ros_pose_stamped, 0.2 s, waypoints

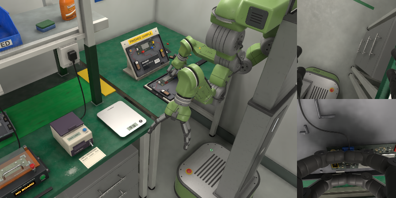R 470 -19 785, 30 2 -95, 4 100 3, 0, tips 19 -8 129, 18 3 128, -18 5 129, -18 -5 129. L 58 507 968, -3 38 -93, 93 34 11, 126, tips 18 74 147, 18 -74 147, -18 -74 147, -18 74 147. Base. Camera -350 1060 1746, 52 -55 -65, -71 -71 3
right_pose: {position: {x: 0.4700, y: -0.0195, z: 0.7852}, orientation: {x: 0.023, y: 0.988, z: 0.012, w: 0.151}}
right_gripper: {position: 0.0000}
right_thumb: {thumb_x: 0.0187, thumb_y: -0.0080, thumb_z: 0.1286}
right_index: {index_x: 0.0184, index_y: 0.0035, index_z: 0.1279}
right_middle: {middle_x: -0.0184, middle_y: 0.0053, middle_z: 0.1290}
right_ring: {ring_x: -0.0184, ring_y: -0.0053, ring_z: 0.1293}
left_pose: {position: {x: 0.0578, y: 0.5071, z: 0.9677}, orientation: {x: -0.554, y: -0.810, z: -0.150, w: 0.120}}
left_gripper: {position: 0.1261}
left_thumb: {thumb_x: 0.0184, thumb_y: 0.0740, thumb_z: 0.1466}
left_index: {index_x: 0.0184, index_y: -0.0741, index_z: 0.1465}
left_middle: {middle_x: -0.0184, middle_y: -0.0741, middle_z: 0.1465}
left_ring: {ring_x: -0.0184, ring_y: 0.0741, ring_z: 0.1465}
base: {forward: 0.0000, left: 0.0000, turn_left: 0.000}

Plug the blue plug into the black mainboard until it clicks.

right_pose: {position: {x: 0.4696, y: -0.0182, z: 0.7850}, orientation: {x: 0.024, y: 0.988, z: 0.012, w: 0.151}}
right_gripper: {position: 0.0161}
right_thumb: {thumb_x: 0.0187, thumb_y: -0.0170, thumb_z: 0.1306}
right_index: {index_x: 0.0184, index_y: 0.0165, index_z: 0.1299}
right_middle: {middle_x: -0.0184, middle_y: 0.0163, middle_z: 0.1300}
right_ring: {ring_x: -0.0184, ring_y: -0.0163, ring_z: 0.1303}
left_pose: {position: {x: 0.0579, y: 0.5076, z: 0.9674}, orientation: {x: -0.554, y: -0.810, z: -0.150, w: 0.120}}
